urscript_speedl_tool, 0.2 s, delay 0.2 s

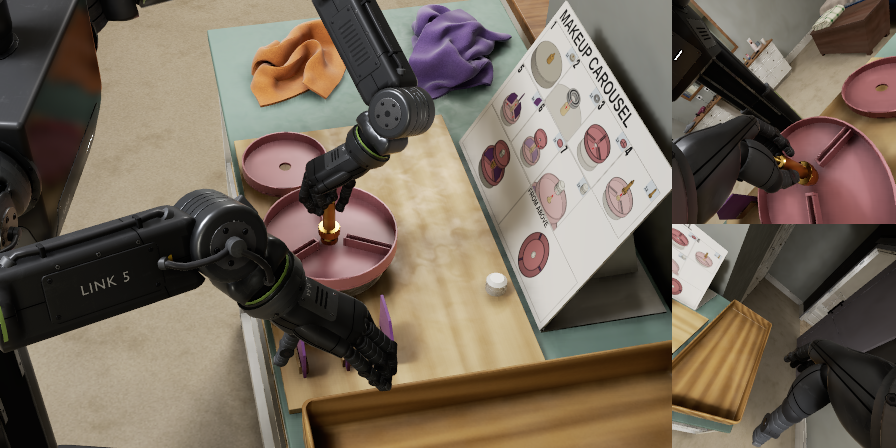R -4 827 653, 0 100 0, 100 0 -8, 81, tips 13 -10 103, 18 89 104, 3 90 105, -11 90 102, -24 88 86. L -12 1083 1138, 0 100 0, 100 0 4, 16, tips 12 -23 105, 20 -51 105, 5 -52 106, -9 -36 47, -18 -35 43. Base. Camera 1205, 0 70 71, 100 0 0

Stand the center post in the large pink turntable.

speedl(in_tool([-0.002, 0.000, 0.001, 0.00, 0.00, 0.00]), a=5) # right
rq_move(0) # right
set_thumb([0.000, 0.000, 0.000]) # right
set_index([0.000, 0.000, 0.000]) # right
set_middle([0.000, 0.000, 0.000]) # right
set_ring([0.000, 0.000, 0.000]) # right
set_little([0.000, 0.000, 0.000]) # right
speedl(in_tool([-0.003, 0.001, -0.001, 0.00, 0.01, -2.00]), a=5) # left
rq_move(173) # left
set_thumb([0.001, -0.003, 0.005]) # left
set_index([0.000, 0.000, 0.000]) # left
set_middle([0.005, -0.003, 0.001]) # left
set_ring([0.000, 0.010, 0.022]) # left
set_little([0.005, 0.006, 0.012]) # left
set_base([0.000, 0.000, 0.00])
